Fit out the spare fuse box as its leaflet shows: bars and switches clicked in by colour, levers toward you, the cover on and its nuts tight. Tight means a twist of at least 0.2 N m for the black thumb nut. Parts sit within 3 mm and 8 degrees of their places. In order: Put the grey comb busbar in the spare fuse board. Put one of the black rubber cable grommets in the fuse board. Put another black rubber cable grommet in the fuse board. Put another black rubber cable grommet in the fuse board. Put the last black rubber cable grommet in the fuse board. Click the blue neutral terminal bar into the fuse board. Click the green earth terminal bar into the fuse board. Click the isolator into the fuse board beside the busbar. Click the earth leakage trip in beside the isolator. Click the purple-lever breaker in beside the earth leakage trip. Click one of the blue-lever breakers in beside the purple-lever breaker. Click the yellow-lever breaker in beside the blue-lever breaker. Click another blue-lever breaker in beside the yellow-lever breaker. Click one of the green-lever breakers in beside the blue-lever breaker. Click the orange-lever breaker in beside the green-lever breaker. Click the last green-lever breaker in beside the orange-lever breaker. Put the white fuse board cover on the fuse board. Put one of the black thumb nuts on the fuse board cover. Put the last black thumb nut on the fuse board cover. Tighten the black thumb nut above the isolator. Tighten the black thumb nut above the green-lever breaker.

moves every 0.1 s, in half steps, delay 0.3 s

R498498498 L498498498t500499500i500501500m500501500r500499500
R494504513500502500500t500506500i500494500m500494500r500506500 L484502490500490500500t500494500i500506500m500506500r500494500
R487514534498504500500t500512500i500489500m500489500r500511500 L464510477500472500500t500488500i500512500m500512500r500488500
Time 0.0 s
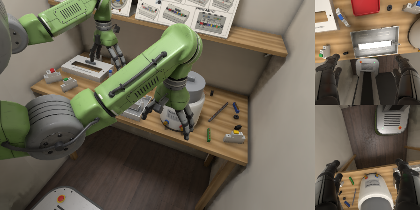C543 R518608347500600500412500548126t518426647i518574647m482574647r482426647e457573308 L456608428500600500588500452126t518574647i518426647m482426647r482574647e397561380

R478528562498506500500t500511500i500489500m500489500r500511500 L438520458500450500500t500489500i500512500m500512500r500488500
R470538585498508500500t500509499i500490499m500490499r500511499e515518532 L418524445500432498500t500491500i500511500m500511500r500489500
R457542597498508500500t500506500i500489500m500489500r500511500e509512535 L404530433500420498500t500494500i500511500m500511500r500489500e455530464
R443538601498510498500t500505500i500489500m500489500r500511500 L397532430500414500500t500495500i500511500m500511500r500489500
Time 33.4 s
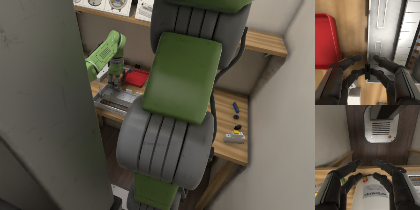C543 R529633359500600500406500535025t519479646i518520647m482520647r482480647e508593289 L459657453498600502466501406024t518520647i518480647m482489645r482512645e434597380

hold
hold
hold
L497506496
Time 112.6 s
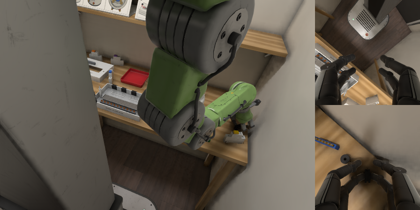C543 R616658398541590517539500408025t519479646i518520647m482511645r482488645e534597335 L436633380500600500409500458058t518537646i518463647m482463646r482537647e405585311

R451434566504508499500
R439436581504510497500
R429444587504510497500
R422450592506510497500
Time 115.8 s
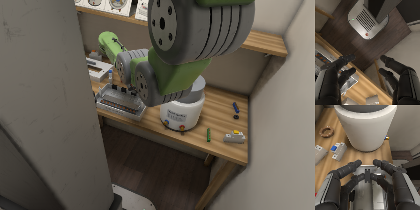C543 R494638425561576478466500406025t519479646i518520647m482511645r482488645e491575371 L436633380500600500409500458058t518537646i518463647m482463646r482537647e405585311

B535501500
B532501500
B520500500
hold
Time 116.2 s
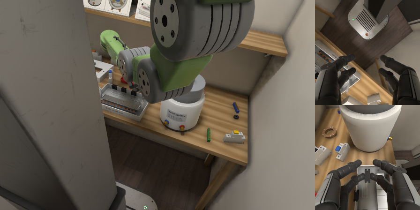C543 R497638432561576479466501406025t519479646i518520647m482511645r482488645e494575380 L439632388500600501409501458058t518537646i518463647m482463646r482537647e408585320

hold
hold
hold
hold
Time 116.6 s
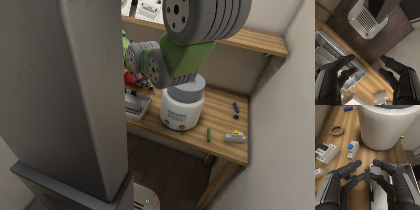C543 R499639439560576478466500406025t519479646i518520647m482511645r482488645e496575384 L441633395500600500409500458058t518537646i518463647m482463646r482537647e410584324

hold
hold
hold
hold
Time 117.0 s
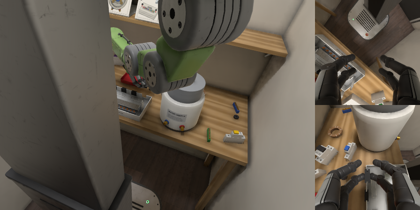C543 R498638438561576478466500406025t519479646i518520647m482511645r482488645e495575385 L441633393500600500409500458058t518537646i518463647m482463646r482537647e410585324

hold
R499518496
R500538500
R500542502
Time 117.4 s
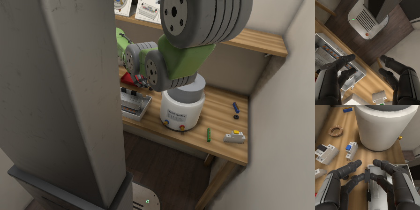C543 R499638438561576478466500406025t519479646i518520647m482511645r482488645e495575385 L441632393500600500409500458058t518537646i518463647m482463646r482537647e410584324

R500534502502500502500 L502500502
R502524500
R501516496
R501508496
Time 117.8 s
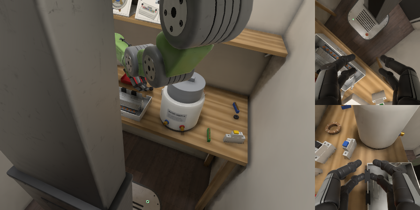C543 R498646438561576478466500406025t519479646i518520647m482511645r482488645e495578386 L441633394500600500409500458058t518537646i518463647m482463646r482537647e410585325

hold
R502502500
hold
hold
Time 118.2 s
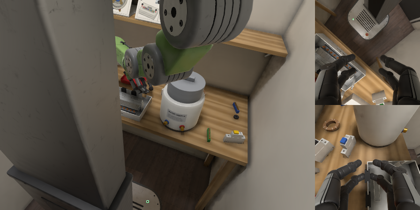C543 R498648438560577478466500406025t519479646i518520647m482511645r482488645e495579386 L441633394500600500409500458058t518537646i518463647m482463646r482537647e410585325

hold
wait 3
R503498495
hold
hold
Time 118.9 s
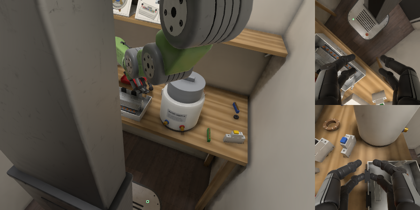C543 R498649438560577478466500406025t519479646i518520647m482511645r482488645e495579386 L441633394500600500409500458058t518537646i518463647m482463646r482537647e410585325

hold
R502504498500500498500
R500510498498500498500
R499512496
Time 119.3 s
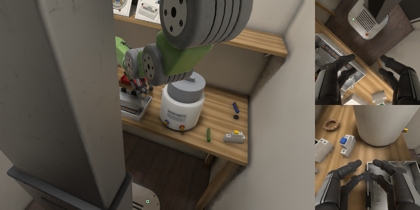C543 R499649438560577478466500406025t519479646i518520647m482511645r482488645e495579386 L441633394500600500409500458058t518537646i518463647m482463646r482537647e410585325

R500510498
R498506498500500502500
R496502501503500506500
R500502498506500513500
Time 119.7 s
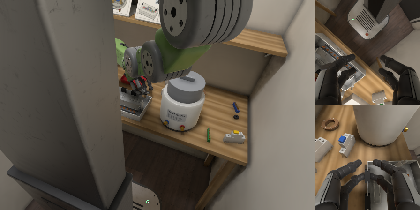C543 R499651438561576477466499406025t519479646i518520647m482511645r482488645e494579387 L441633394500600500409500458058t518537646i518463647m482463646r482537647e410585325

R504504497509500523500
R506506497510500529500
R507508495510500531500
R506510497510500527500
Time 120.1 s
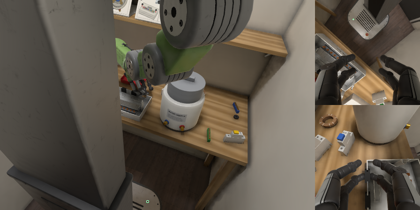C543 R499652438554582480466500406025t519479646i518520647m482511645r482488645e498583383 L441633394500600500409500458058t518537646i518463647m482463646r482537647e410585325

R504512497506500517500
R500514498501500504500
R500516498497500494500
R502518498
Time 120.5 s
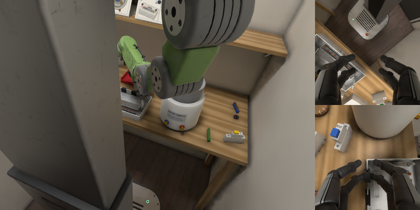C543 R500653438539591486466500406025t519479646i518520647m482512645r482488644e504589376 L441633393500600500409500458058t518537646i518463647m482463646r482537647e410585325

R504518497
R503516495
hold
hold
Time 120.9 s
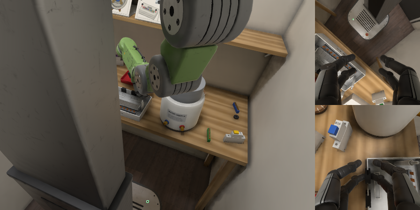C543 R499655438541590485466500406025t519479646i518520647m482512644r482489643e504588377 L441633393500600500409500458058t518537646i518463647m482463646r482537647e410585325

hold
R503502495
R503492494
R503484495
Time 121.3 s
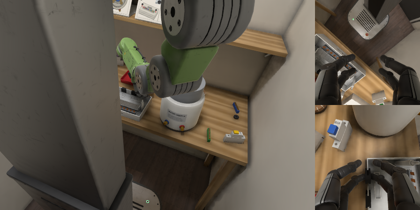C543 R499655438540590486466500406025t519479646i518520647m482512644r482489643e504588377 L441633393500600500409500458058t518537646i518463647m482463646r482537647e410585325

R501480496
R502482498
R501490496
hold
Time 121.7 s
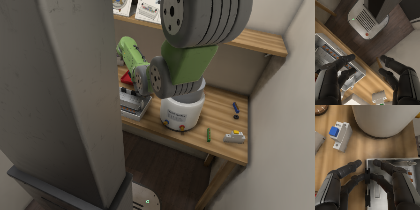C543 R500653438541590485466500406025t519479646i518520647m482512644r482488644e504588376 L441633394500600500409500458058t518537646i518463647m482463646r482537647e410585325

hold
hold
hold
hold
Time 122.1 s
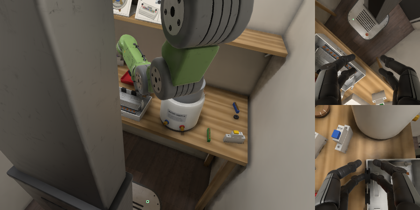C543 R500652437541590485466500406025t519479646i518520647m482512644r482488644e504588376 L441633394500600500409500458058t518537646i518463647m482463646r482537647e410585325

hold
R502484500
R506468501
R517460508504498499500
R530460514506494501500
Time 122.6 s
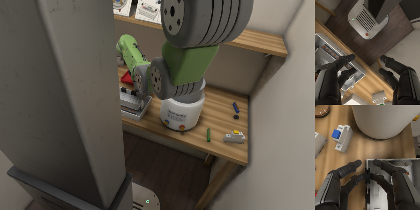C543 R500651437541590485466500406025t519479646i518520647m482512644r482488644e504588376 L441633394500600500409500458058t518537646i518463647m482463646r482537647e410585325

R554460523510490501500
R577458534516488502500
R598462539521486503500
R611466539521486503500
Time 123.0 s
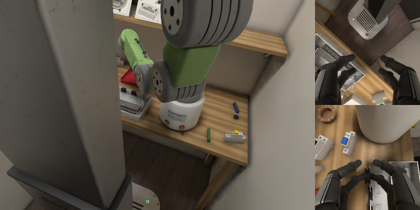C543 R504644440541591489469502405025t519479646i518520647m482512644r482488644e507587375 L441633394500600500409500458058t518537646i518463647m482463646r482537647e410585325

R620470532523486503500
R624474523523488505500
R626480508521490507500
R627484496518492510500
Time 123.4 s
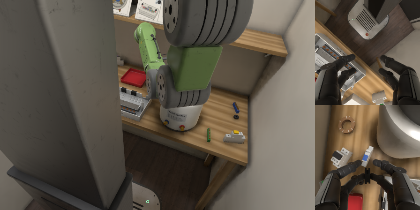C543 R524636449539592505477515404025t519479646i518520647m482512644r482488644e516590370 L441633394500600500409500458058t518537646i518463647m482463646r482537647e410585325

R626490476514496512500
R624498460510500515500
R618510445503502518500
R608520432497504521500
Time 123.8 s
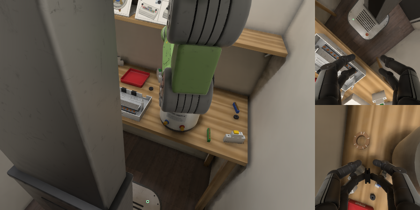C543 R550632450532593520482527405025t519479646i518520647m482512644r482488644e526593362 L441633394500600500409500458058t518537646i518463647m482463646r482537647e410585325

R596528420493506523500
R587536413489508524500
R578542408487508522500
R568546406485508520500
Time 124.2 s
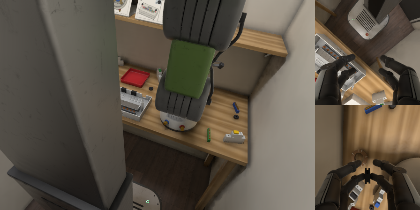C543 R573635438518596521477525406025t519479646i518520647m482512644r482488644e533595356 L441633394500600500409500458058t518537646i518463647m482463646r482537647e410585324

R554550412484508518500
R545550421486506516500
R532548439488504512500
R522542455491504507500
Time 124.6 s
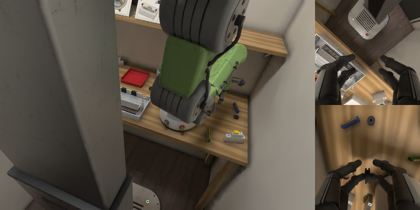C543 R589644419503599512469512406025t519479646i518520647m482512644r482488644e539595353 L441633394500600500409500458058t518537646i518463647m482463646r482537647e410585325

R514536470492502503500
R507528481496502503500
R503522490
R499516494
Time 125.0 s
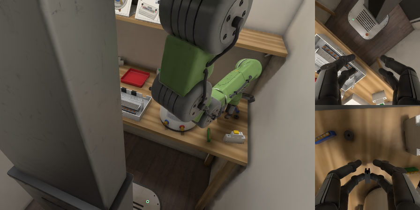C543 R595654407495600504465502406025t519479646i518520647m482512644r482488644e542595352 L441633394500600500409500458058t518537646i518463647m482463646r482537647e410585325

R500510498
hold
hold
hold
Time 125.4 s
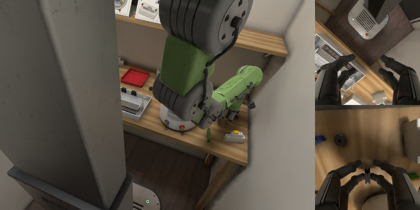C543 R595659405494600503465501407025t519479646i518520647m482512644r482488644e542596352 L441633394500600500409500458058t518537646i518463647m482463646r482537647e410585325

hold
hold
R496500501
hold
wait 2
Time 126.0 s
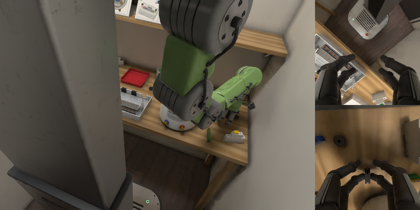C543 R595659406494600503465501406025t519479646i518520647m482512644r482488644e542596352 L441633394500600500409500458058t518537646i518463647m482463646r482537647e410585325

hold
R500504500
R500508500
R498508498
R500508498
R500508500
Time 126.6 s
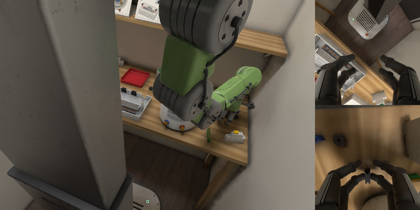C543 R595660406494600503465501406025t519479646i518520647m482512644r482488644e542596352 L441633394500600500409500458058t518537646i518463647m482463646r482537647e410585325

R500508500
R498508500
R498508498
R498508498
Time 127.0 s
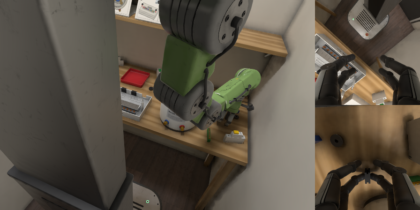C543 R595662406494600503465501406025t519479646i518520647m482512644r482488644e542596352 L441633394500600500409500458058t518537646i518463647m482463646r482537647e410585325

R498506498
R500498500
R500498500
hold
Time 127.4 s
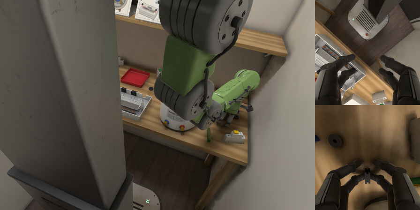C543 R595663406494600503465501406025t519479646i518520646m482512644r482488644e542597352 L441633394500600500409500458058t518537646i518463647m482463646r482537647e410585325

hold
hold
hold
Rm500496498r500504498
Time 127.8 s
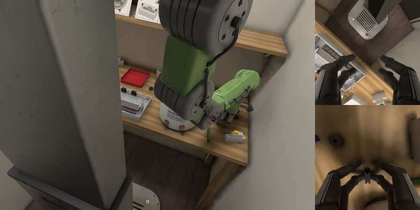C543 R595663406494600503465501406025t519479646i518520646m482512644r482488644e542596352 L441633394500600500409500458058t518537646i518463647m482463646r482537647e410585325

Rm500509499r500491499
Rm500508498r500492498
Rm500508498r500492498
Rm500508500r500492500
Rm500504501r500496501
Rm500501502r500499502
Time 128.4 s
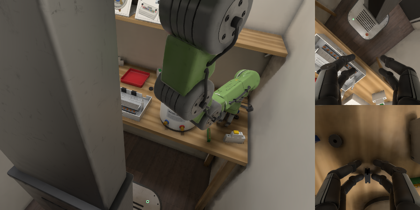C543 R595663406494600503465501406025t519479646i518520646m482519643r482481643e542596352 L441633394500600500409500458058t518537646i518463647m482463646r482537647e410585325

hold
hold
R498484498t500495500i500506500m500504502r500496502 L508500499500518500500t500497500i500503500m500503500r500497500e490508512
R496464499498500498500t500489500i500514500m500510502r500490502 L518502499500536502500t500492500i500509500m500508500r500492500e477514525
R490438499489502491500t500484500i500517500m500515502r500485502 L531504502500558502500t500488500i500512500m500512500r500488500
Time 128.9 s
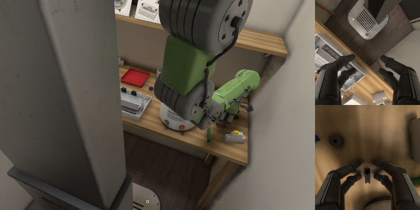C543 R595663406494600503465501406025t519479646i518520646m482522644r482478644e542596352 L441633394500600500409500458058t518537646i518463647m482463646r482537647e410585325

R482414499479504483500t500482500i500518500m500517501r500483501 L537506503500574502500t500488500i500512500m500512500r500488500
R471396492470508472500t500482500i500518500m500518500r500482500 L541506504498582502500t500496500i500502499m500504500r500496499
R460384487462512463500t500486500i500514500m500515500r500486500 L543504506498584502500t500491498i500515496m500513497r500486496
R451384479459518455500t500492500r500491500 L543504506498584502500t500498500i500503500m500501500r500498500
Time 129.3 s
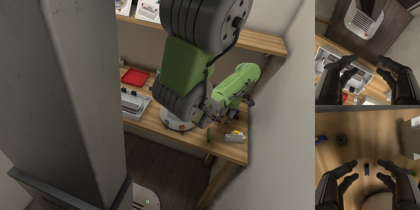C543 R594652405500600496463497407056t519464646i518536647m482535647r482464647e540594352 L447633394498600501400498495036t518526647i518474647m482473646r482527647e404587332

R445390467463522451500 L541504504498578502500t500498500i500502500m500502500r500498500
R438410444473530451500 L533502503500562502500t500486495i500518493m500519493r500482493
R434434420488534455500 L523500503500544502500t500499501i500499501m500500501r500500501
R428468403503532467500e452468400 L512500500500524500500t500494499i500510498m500509498r500491498e503502510
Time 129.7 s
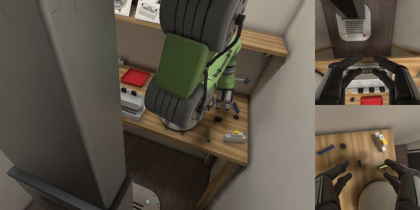C543 R585628400528591471450488414083t519450647i518549647m482550647r482451647e532586352 L456635395496600501414496552025t518521646i518480646m482479646r482520646e403588343

R423496398514524486500 Lt500508503i500490504m500491504r500510504e500500502
R414518405519510507500 Lm500494502
R405528416520494526500 Lt500505501
R397534430517480538500
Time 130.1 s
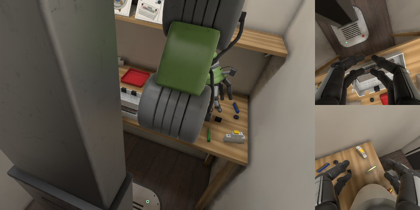C543 R571619383541584464432502426083t519450647i518550647m482550647r482451647e522581333 L459635396496600501427496568012t518515645i518487645m482486644r482513644e404589346

R393536440518468544500
R392538449519462546500
R396536452521460546500
R414530462517466538500
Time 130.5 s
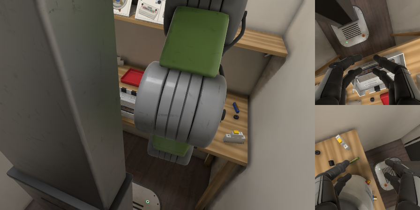C543 R550626368525595482442500419083t519450647i518550647m482550647r482451647e515584308 L459635396496600502427496568024t518520646i518480647m482480646r482520646e404589346

R438522474516474526500
R466512487508486515500
R487504496503494508500
hold
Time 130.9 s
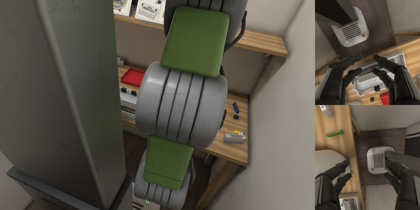C543 R532632361503600498464500407083t519450647i518550647m482550647r482451647e511586290 L459635396496600502427496568024t518520646i518480647m482480646r482520646e404588346

hold
hold
hold
R500502500
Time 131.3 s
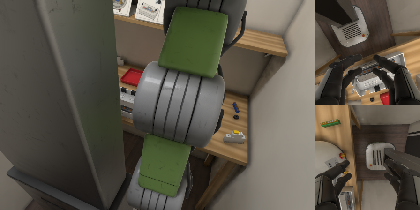C543 R530632361500600500466500406083t519450647i518550647m482550647r482451647e509585289 L459635396496600502427496568024t518520646i518480647m482480646r482520646e404589346

L500500502
hold
R502500502
hold
hold
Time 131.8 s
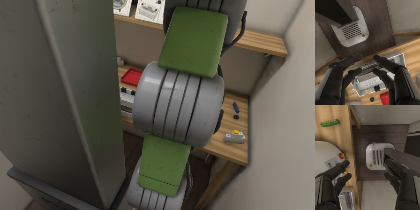C543 R530633361500600500466500406083t519450647i518550647m482550647r482451647e509585289 L459635396496600502427496568024t518520646i518480647m482480646r482520646e404589346

B500497500
B500487500
B500474500
B501461500
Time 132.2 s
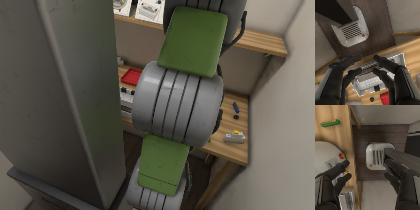C543 R530633361500600500466500406083t519450647i518550647m482550647r482451647e509585289 L459635396496600502427496568024t518520646i518480647m482480646r482520646e405589346

B501450499
B501443499
B501441499
B501443500
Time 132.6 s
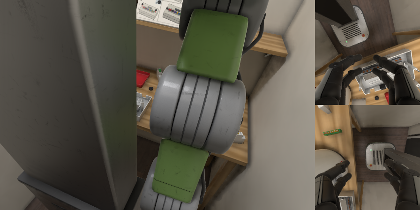C543 R543632356500600500466500406083t519450647i518550647m482550647r482451647e522585284 L472635391496600502427496568024t518520646i518480647m482480646r482520646e418589342

B501449500
B500458500
B500470500
B500484500
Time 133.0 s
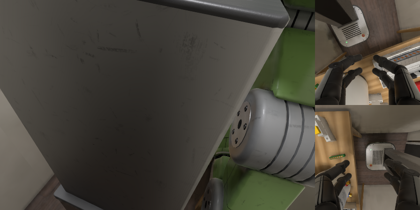C543 R567633348500600500466500406083t519450647i518550647m482550647r482451647e545585276 L496635383495600502427495568024t518520646i518480647m482480646r482520646e440589334

hold
hold
hold
hold
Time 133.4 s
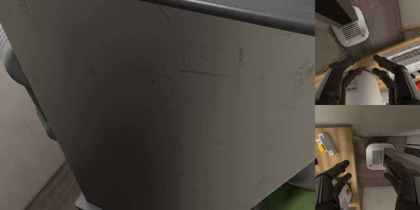C543 R575633345500600500466500406083t519450647i518550647m482550647r482451647e553585273 L503635380496600502427495568024t518520646i518480647m482480646r482520646e448588330

hold
hold
hold
hold
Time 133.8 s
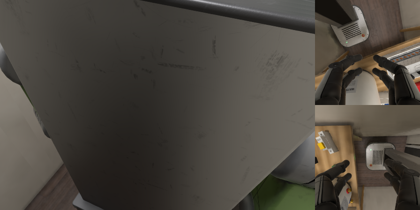C543 R573633345500600500466500406083t519450647i518550647m482550647r482451647e552585273 L502635381496600502427496568024t518520646i518480647m482480646r482520646e448589331

hold
L502498500
L521488493500502500500
L544474486502504500500
